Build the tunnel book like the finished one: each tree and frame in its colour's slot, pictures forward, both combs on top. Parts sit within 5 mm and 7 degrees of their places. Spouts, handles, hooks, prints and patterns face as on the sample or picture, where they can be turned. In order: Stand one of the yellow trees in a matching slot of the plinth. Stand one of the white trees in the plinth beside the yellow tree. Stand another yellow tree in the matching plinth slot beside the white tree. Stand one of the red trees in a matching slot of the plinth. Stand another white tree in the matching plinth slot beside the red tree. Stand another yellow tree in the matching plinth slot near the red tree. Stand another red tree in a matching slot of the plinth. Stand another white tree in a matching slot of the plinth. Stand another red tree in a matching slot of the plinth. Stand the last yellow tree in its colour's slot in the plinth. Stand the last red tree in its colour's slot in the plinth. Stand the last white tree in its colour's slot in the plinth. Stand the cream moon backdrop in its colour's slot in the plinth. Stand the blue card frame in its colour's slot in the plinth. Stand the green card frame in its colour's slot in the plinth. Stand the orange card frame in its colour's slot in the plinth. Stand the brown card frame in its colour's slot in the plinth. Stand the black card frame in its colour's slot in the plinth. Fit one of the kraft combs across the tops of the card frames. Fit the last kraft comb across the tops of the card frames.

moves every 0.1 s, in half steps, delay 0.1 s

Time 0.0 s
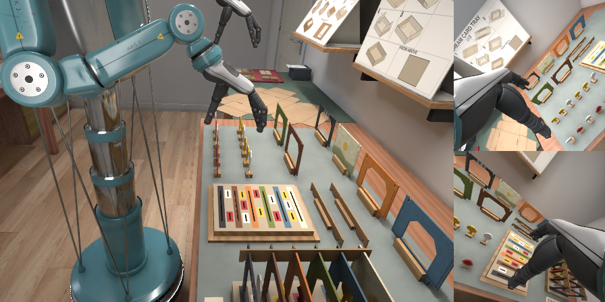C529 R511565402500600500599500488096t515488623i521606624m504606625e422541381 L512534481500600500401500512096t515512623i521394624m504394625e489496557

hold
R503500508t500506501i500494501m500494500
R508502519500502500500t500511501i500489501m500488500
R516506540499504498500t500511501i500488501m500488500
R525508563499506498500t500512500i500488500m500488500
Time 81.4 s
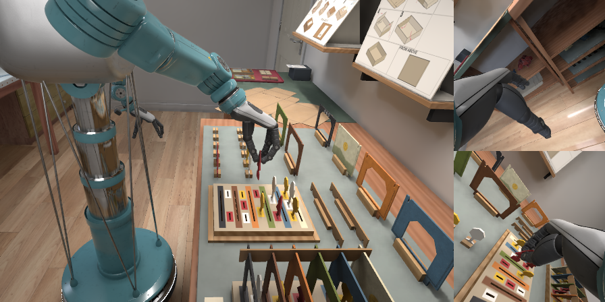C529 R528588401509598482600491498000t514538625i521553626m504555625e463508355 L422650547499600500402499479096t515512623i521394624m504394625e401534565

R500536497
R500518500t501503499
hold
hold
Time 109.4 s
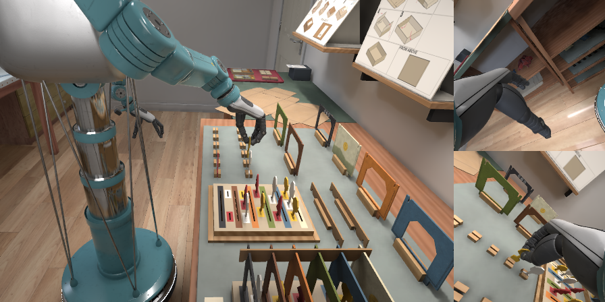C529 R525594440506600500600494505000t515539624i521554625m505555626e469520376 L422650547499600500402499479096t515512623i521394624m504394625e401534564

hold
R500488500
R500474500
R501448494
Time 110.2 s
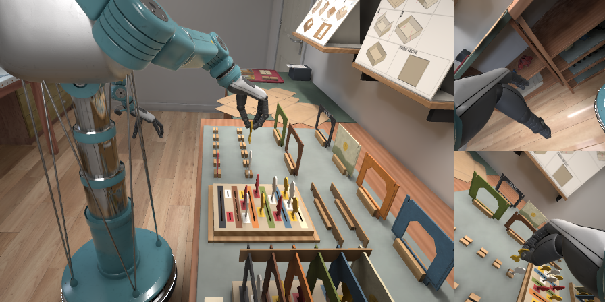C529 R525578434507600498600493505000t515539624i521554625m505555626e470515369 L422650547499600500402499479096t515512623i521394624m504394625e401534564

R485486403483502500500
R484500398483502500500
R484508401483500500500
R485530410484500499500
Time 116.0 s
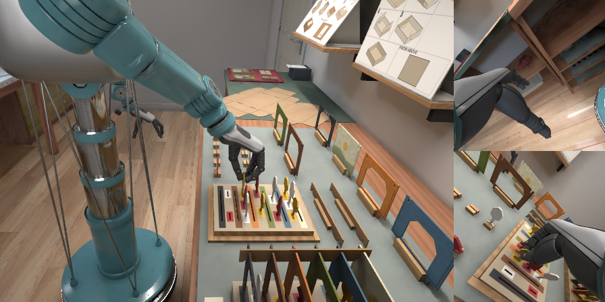C529 R519598398500600496600500507001t515539625i521555626m505555625e459506351 L422650547499600500402499479096t515512623i521394624m504394625e401534565

hold
R500502500
R500506497503500500500
R501510494507500500500
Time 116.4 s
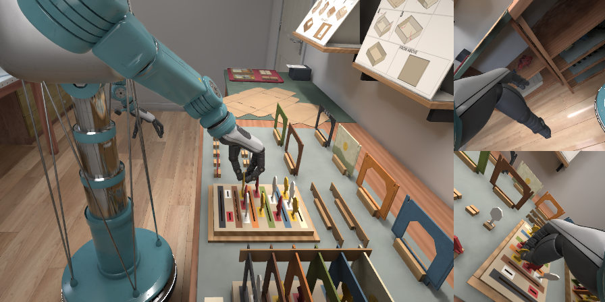C529 R519598398500600497600500507001t515539625i521555626m505555625e459506351 L422650547499600500402499479096t515512623i521394624m504394625e401534565

R501512494510500500500
R499512496508500501500
R499508496506500501500t500501500i500499500
Rt500499500i500501500m500501500
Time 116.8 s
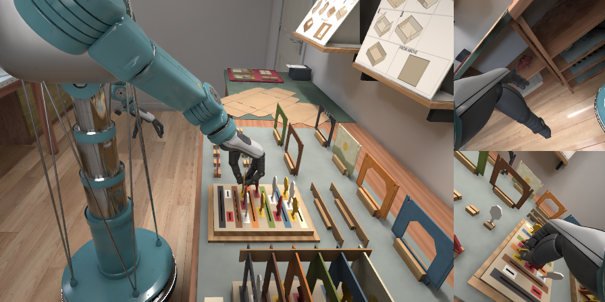C529 R519600397500600503600500507001t515539625i521555626m505555625e458506350 L422650547499600500402499479096t515512623i521394624m504394625e401534565

Rt500498500i500502500m500502500
Rt500498500i500503500m500503500
Rt500497500i500503500m500503500
Rt500494500i500506500m500506500
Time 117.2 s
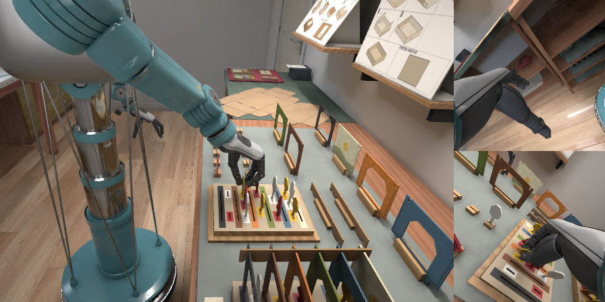C529 R519600397500600504600500507004t515537625i521556626m504556625e458506350 L422650547499600500402499479096t515512623i521394624m504394625e401534565

Rt500495500m500504501
Ri500503500
hold
R500498500
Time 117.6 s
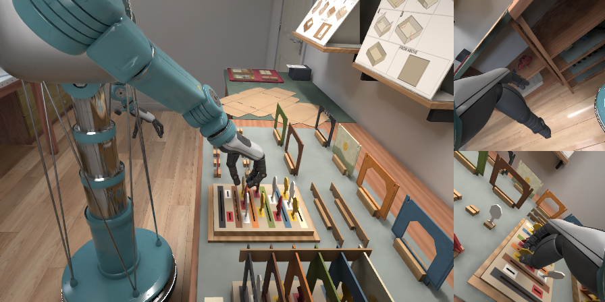C529 R519600397500600504600500507014t515532625i521562626m504561625e458506350 L422650547499600500402499479096t515512623i521394624m504394625e401534565

R500486503
R497472507
R486454525499500498500e503476488
R472444547498502497500
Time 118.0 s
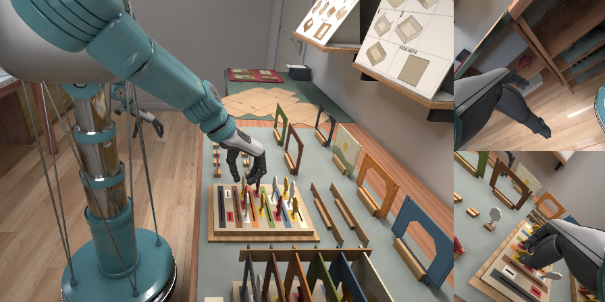C529 R519597397500600504600500507014t515532625i521561626m504561626e457505349 L422650547499600500402499479096t515512623i521394624m504394625e401534565

R459458571498502497500
R449480588497502495500
R447498592497502495500
R453506583498502494500
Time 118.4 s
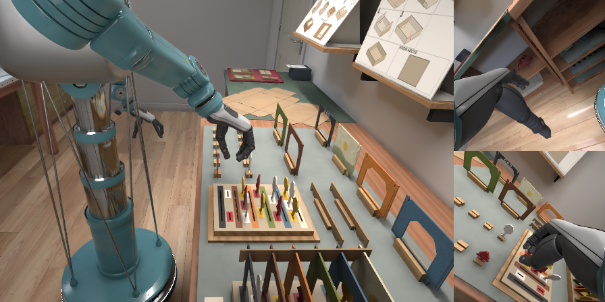C529 R511589411503600502600497506014t515532625i521561626m504561626e458506350 L422650547499600500402499479096t515512623i521394624m504394625e401534565

R467512558
R480516534499500498500
R492512513
R498504504499500498500
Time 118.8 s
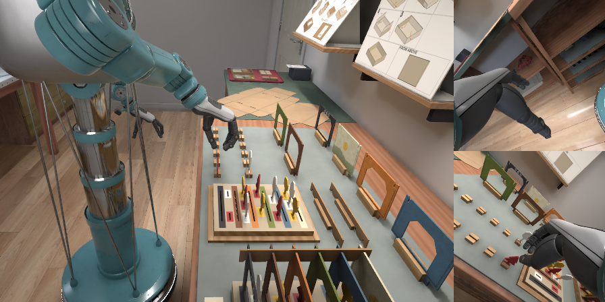C529 R504591424506600501600494505014t515532625i521561626m504561626e458515357 L422650547499600500402499479096t515512623i521394624m504394625e401534565

hold
hold
R500510500
R500522500e505504507
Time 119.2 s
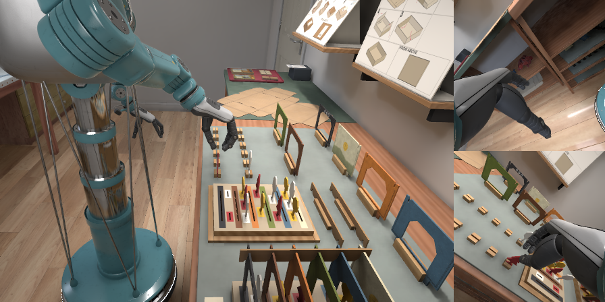C529 R504591424507600500600493505014t515532625i521561626m504561626e458516358 L422650547499600500402499479096t515512623i521394624m504394625e401534565

R498536501
R500544500
R499540498
R500526500
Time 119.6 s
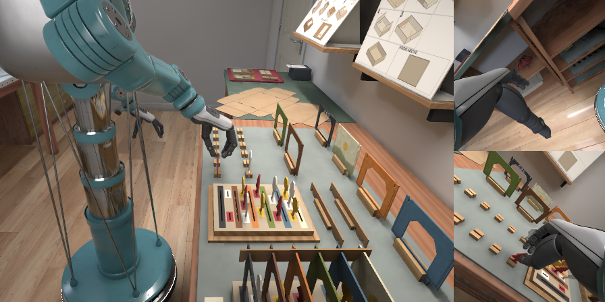C529 R504598424506600500600494505014t515532625i521561626m504561626e458518360 L422650547499600500402499479096t515512623i521394624m504394625e401534565

R500512500
hold
hold
R500500500t500504500i500497500m500497500
Rt500507500i500495500m500494500
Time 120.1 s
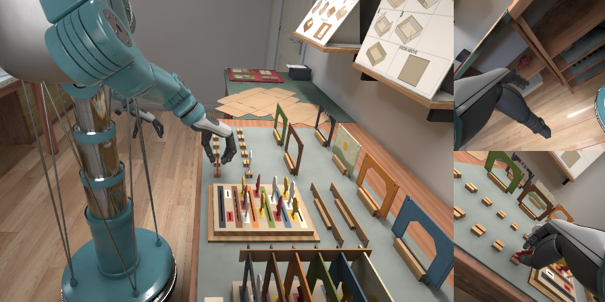C529 R503602424507600500600493505014t515532625i521561626m504561626e457520361 L422650547499600500402499479096t515512623i521394624m504394625e401534565

Ri500494500
Rt500506500i500494500m500494500
Rt500506500i500494500m500494500
Rt500502499i500498499m500499499
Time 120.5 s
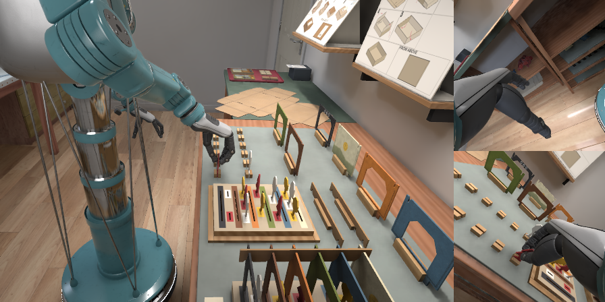C529 R503602424507600500600493505002t515538625i521556626m504555626e457520361 L422650547499600500402499479096t515512623i521394624m504394625e401534565

Rt501503499i500499499
R500494500t501503498
R500486500
R500474500t500502499
